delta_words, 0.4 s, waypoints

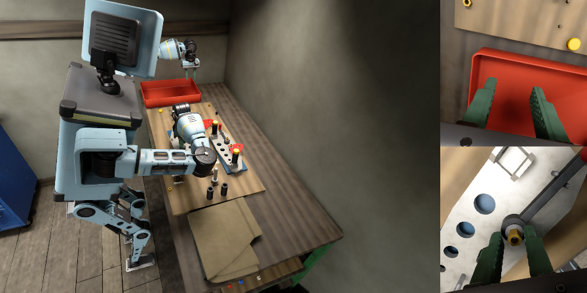R -131 813 912, 0 100 0, -23 0 -97, 25. L -141 700 1455, 0 100 0, -94 0 -33, 40. Base. Camera 903, 6 67 74, 100 -9 0

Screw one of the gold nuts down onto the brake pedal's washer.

R near 1 ccw 54 L right 0 B500500500
